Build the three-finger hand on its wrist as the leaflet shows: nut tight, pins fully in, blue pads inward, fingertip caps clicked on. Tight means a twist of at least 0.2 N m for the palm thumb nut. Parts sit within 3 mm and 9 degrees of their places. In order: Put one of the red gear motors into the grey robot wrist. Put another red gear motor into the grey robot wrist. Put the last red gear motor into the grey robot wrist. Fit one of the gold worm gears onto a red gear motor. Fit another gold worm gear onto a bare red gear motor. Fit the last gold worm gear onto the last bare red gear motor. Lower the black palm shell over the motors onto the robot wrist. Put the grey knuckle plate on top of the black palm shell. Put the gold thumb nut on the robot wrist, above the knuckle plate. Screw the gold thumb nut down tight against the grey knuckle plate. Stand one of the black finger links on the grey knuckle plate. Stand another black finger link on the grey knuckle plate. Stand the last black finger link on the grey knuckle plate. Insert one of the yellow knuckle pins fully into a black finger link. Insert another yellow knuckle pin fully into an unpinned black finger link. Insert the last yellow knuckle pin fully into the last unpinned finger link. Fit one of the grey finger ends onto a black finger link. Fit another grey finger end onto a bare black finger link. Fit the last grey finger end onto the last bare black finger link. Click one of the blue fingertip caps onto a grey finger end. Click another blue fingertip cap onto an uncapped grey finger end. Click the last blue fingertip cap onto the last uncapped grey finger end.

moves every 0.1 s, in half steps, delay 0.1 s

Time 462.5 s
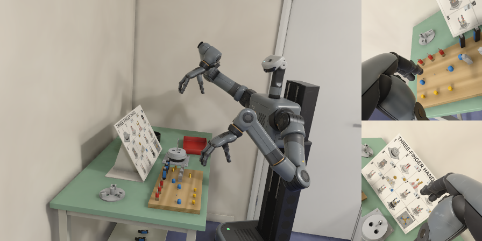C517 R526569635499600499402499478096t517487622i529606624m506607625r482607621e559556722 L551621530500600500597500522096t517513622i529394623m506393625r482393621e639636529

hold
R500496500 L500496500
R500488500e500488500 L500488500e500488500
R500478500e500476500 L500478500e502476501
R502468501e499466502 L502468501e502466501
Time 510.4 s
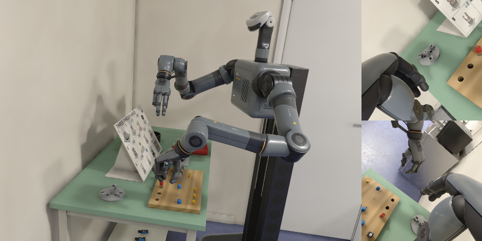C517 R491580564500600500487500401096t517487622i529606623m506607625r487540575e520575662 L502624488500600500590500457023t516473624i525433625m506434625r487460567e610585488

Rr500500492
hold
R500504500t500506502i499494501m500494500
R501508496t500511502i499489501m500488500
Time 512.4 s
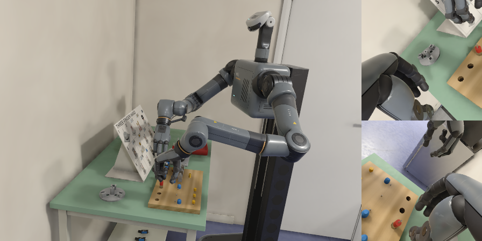C517 R495631542500600500488500401028t517525623i526569624m506569624r487540567e531590648 L502624488500600500590500457023t516473624i525433625m506434625r487460567e610585488

R505552476500498500500
R503542482
R503532488
R504522491
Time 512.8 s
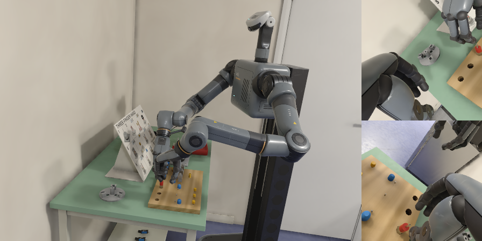C517 R496640538501600501488501401028t517525623i526569624m506569624r487540567e533591644 L502625488500600500590500457023t516473624i525433625m506434625r487460567e610585488

R501510496
R501502498
hold
R500500500
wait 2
R499508504
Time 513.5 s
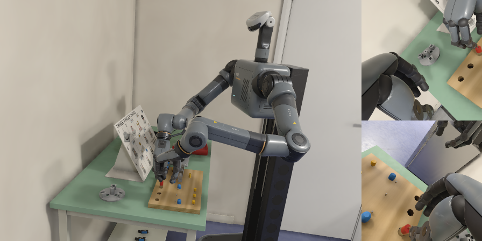C517 R496642537500600500488500401028t517525623i526569624m506569624r487540567e533591643 L502625488500600500590500457023t516473624i525433625m506434625r487460567e610585488

R497516507
R499528508
R499536508500502500500
R499540504
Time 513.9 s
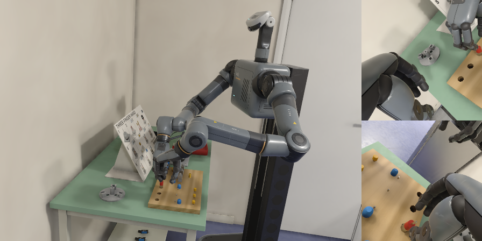C517 R496647539500600500488501401028t517525623i526569624m506569624r487540567e534592643 L502624488500600500590500457023t516473624i525433625m506434625r487460567e610585488

R499540502
R500532500
R500520500
R500508500
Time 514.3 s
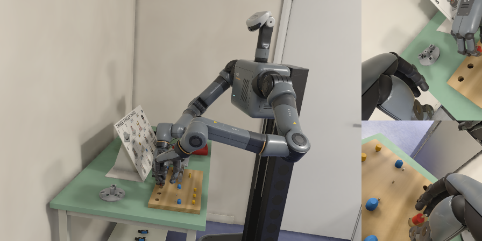C517 R495654539500600500488501401028t517525623i526569624m506569624r487540567e536593642 L502625488500600500590500457023t516473624i525433625m506434625r487460567e610585488

hold
hold
Rt500504500i500496500m500496500
hold
Rt500504500i500496500m500496500
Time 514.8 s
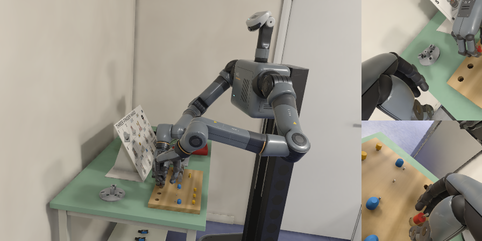C517 R495655539500600500488500401023t517527623i525566624m506567624r487540567e536593642 L502625488500600500590500457023t516473624i525433625m506434625r487460567e610585488

Rt500503500i500496500m500496500
Rt500503500i500496500m500496500
Rt500503500i500496500m500496500
Rt500503500i500496500m500496500
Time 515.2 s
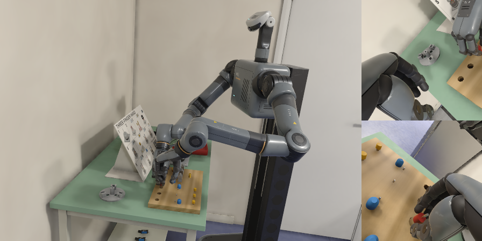C517 R495654539500600500488500401014t517531623i525562624m506562624r487540567e536593642 L502624488500600500590500457023t516473624i525433625m506434625r487460567e610585488

Rt500504500i500496500m500496500
Ri500495500m500496500
Rt499500500i500499500m500501500
Rt500505498i500498499m500498499r500500499
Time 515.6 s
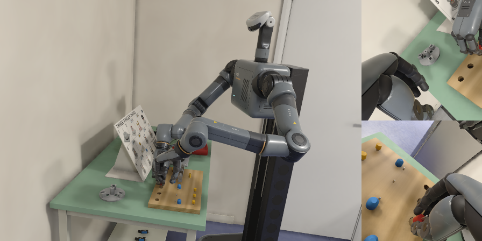C517 R495654539500600500488500401010t517532624i525559625m506559625r487540567e536593642 L502624488500600500590500457023t516473624i525433625m506434625r487460567e610585488

Rt501512496i500495497m500495497r500500497
Rt501510497i500495498m500495498
Rm500495498r500500497
Rr500500497
Rr500500497
